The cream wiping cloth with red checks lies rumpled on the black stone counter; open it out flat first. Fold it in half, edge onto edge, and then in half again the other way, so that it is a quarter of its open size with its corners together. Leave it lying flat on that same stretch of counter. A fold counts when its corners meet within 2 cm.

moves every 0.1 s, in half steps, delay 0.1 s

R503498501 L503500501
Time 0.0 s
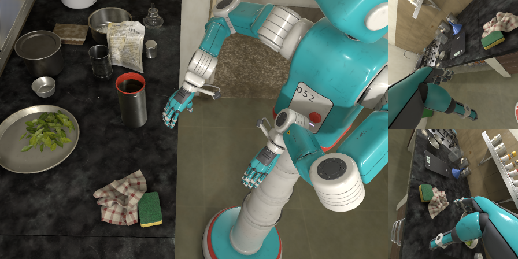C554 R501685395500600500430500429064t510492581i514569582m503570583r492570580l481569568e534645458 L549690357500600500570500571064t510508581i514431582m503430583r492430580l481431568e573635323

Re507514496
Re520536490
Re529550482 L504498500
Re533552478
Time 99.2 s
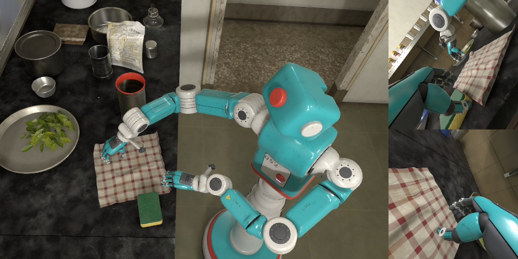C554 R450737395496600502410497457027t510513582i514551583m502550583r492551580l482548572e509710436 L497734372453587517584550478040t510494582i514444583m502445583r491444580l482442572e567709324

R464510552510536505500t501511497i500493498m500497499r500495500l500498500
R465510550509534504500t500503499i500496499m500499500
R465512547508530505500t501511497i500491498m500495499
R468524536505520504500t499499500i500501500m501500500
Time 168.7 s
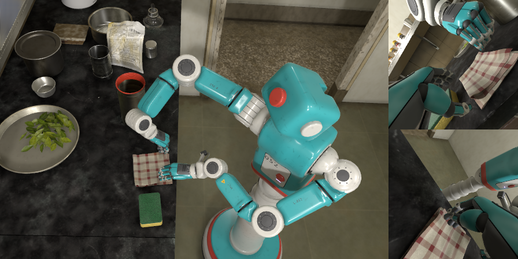C554 R485738406486599498599514509000t510539579i515530579m503528579r491532580l482546572e506679435 L495738381455589507589546496046t510497582i514441583m503441582r492441580l482439571e563718337

Ri501500500
Rt499496502i500500501 L504498500
Rt499493503i500501501m499505503r500503501l500501500 L505500501500498496500t500499500i500501500m500501500r500501500l500501500
Rt498481505i501511503m499515505r500510502l500507501 L507504503500498488500
Rt498467505i502524503m499527504r499521501l500512500 L508508505501496483500
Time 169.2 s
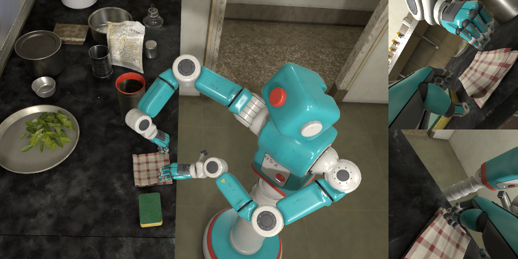C554 R485738406486599498599514509000t510537580i516531580m503531581r491535581l482548573e506679435 L495739381458591507591542497045t510497582i514442583m503442582r492441580l482440572e563717338

Rt498464503i501529501m499527502r500522500l500513499 L510508505501496478500l500501500
Rt500473500i499522499m501520499r501516499l501507498 L510510505502496476500l500501501
Ri498511499r501511499l500504499 L510510505502496473500
Rt501495499i498504500l500502499 L510512505502494476500
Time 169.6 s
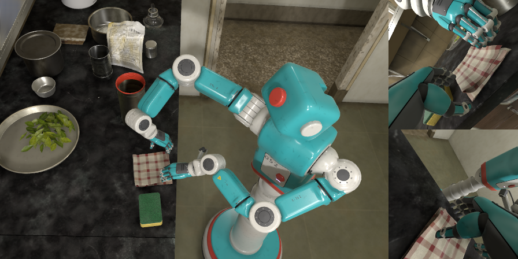C554 R485738406486599498599514509047t508502583i516560581m502559583r492557581l482560571e506679435 L497741382475597507597525500045t510497582i514442583m503442582r492442580l482441572e561715340

Rm500502500r500504499 L509514504500496481500l500499500
L504518500500498488500l500499500
L501522497
Rt501500499i499500501 L502524496
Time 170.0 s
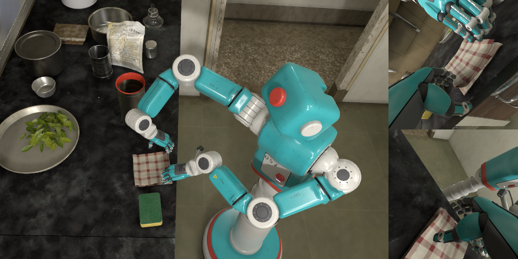C554 R485738406486599498599514509050t509501583i515561582m502561583r492561580l482560572e506679435 L497746382484598507599516502045t510497582i514442583m503442582r492442580l482441572e560715342

L504520495
L506516494
Ri500499500 L506514494e501500497
L505508497
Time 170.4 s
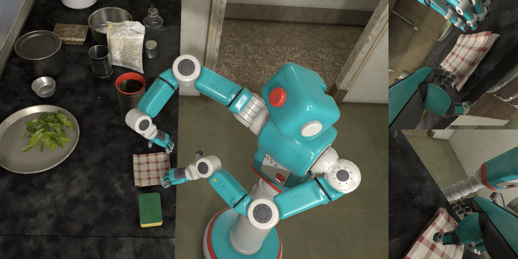C554 R485738406486599498599514509050t510501582i514561583m502561583r492561580l482560572e506679435 L498750381484598507599516502045t510497582i514442583m503442582r492442580l482441572e561717342

L503504498
hold
hold
Lm499500501
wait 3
R505490501 L503490498
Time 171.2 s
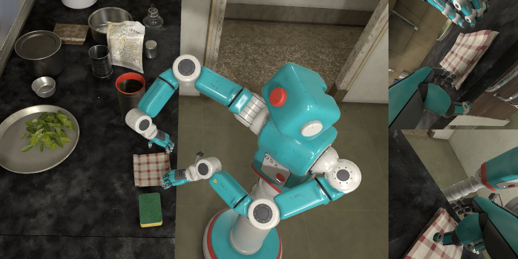C554 R486738407486599498599514509050t510501582i514561583m502561583r492561580l482560571e506679435 L498750381484598507599516502045t510497582i514442583m503442583r492442580l482441572e561717342

R505476501 L504472500i500501501
R505468501t500497500i500503500m500503500r500503500l500504498 L511458498501500502500t500505500i500494500m500494500r500494500l500495498
R511464503500502500500 L520450498500502507500
R518460503500506500500 L535446493498504513500
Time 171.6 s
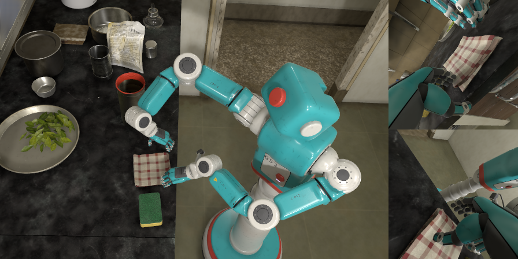C554 R486734407486599499599514509053t510500582i514562583m502562583r492563580l482561571e507678437 L499744381483598507599517502050t510499582i514439583m502439583r492439580l482438571e561715339

R525456503500510500500 L553440487501504521500
R526458505500510500500e514494520 L559442485500506523500
R524466504500508500500 L551452488500506519500e519488458
R516478504500506500500 L534470494500504512500e508482472
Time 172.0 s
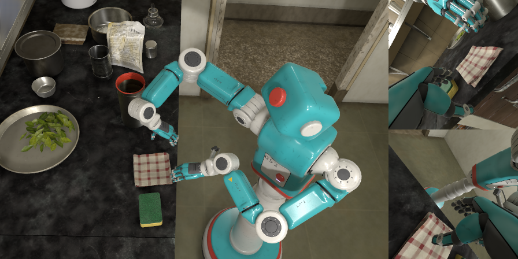C554 R490725407486599499599514502056t510498582i514563583m502564583r492564580l482563571e510677441 L508732378469595508595531498056t510501582i514436583m502436583r492436580l482436570e566714329

R509490504 L515486498
L504496500
hold
hold
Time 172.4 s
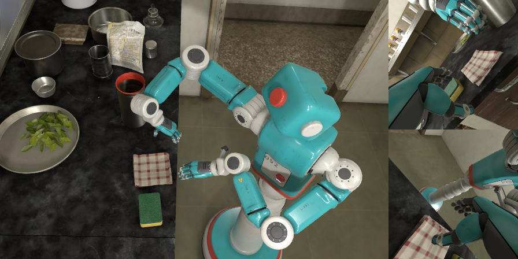C554 R491723407486599499599514500056t510498582i514563583m502564583r492564580l482563571e511677442 L511729377466594508594534497056t510501582i514436583m502436583r492436580l482436570e566712327

hold
hold
hold
hold
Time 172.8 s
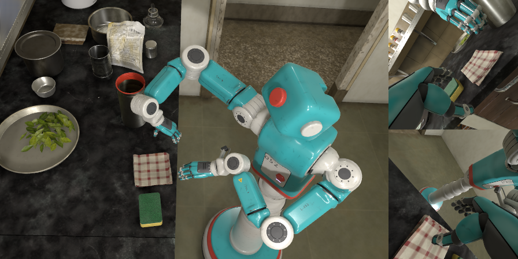C554 R491723407486599499599514500056t510498582i514563583m502564583r492564580l482563571e511677442 L511729377466594508594534497056t510501582i514436583m502436583r492436580l482436570e566712327

hold
hold
hold
hold
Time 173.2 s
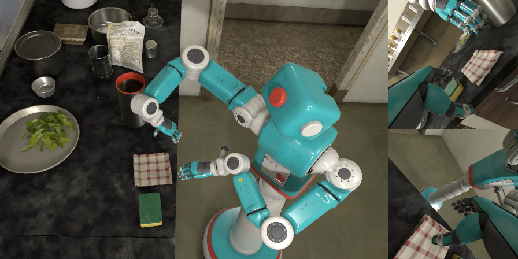C554 R491723407486599499599514500056t510498582i514563583m502564583r492564580l482563571e511677442 L511730377466594508594534497056t510501582i514436583m502436583r492436580l482436570e566712327

done
